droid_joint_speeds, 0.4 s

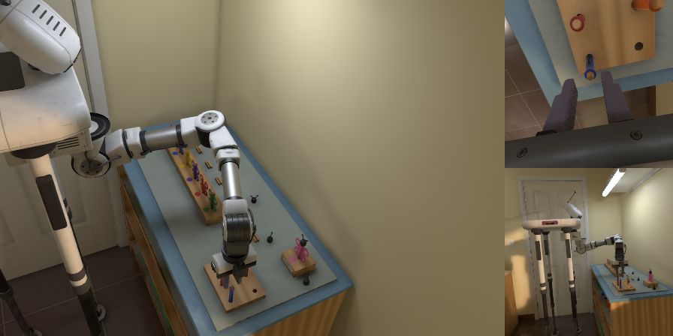R joints 11 103 94 99 78 84 -19, 493 -453 125, 1 0 -100, 100 -1 1, 28. Torso joints 620. Base. Camera 155 -1020 1117, 40 64 -66, 88 -46 9

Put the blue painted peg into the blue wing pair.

[0.01, -0.02, 0.02, -0.01, 0.02, -0.02, 0.00, 0.74, 0.000, 0.000, 0.000, 0.000]
